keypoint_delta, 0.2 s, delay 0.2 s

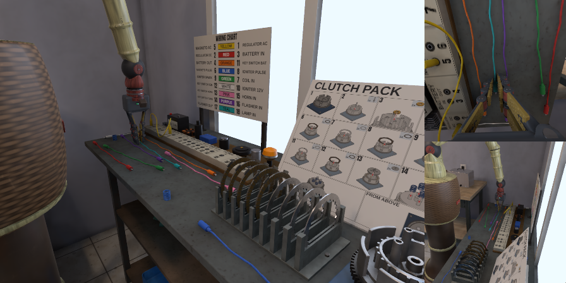R -305 309 1005, -6 99 8, -81 0 -58, 11. Camera 330, -1 31 95, 100 3 0

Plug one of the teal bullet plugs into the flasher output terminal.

R508479492490501494507501508
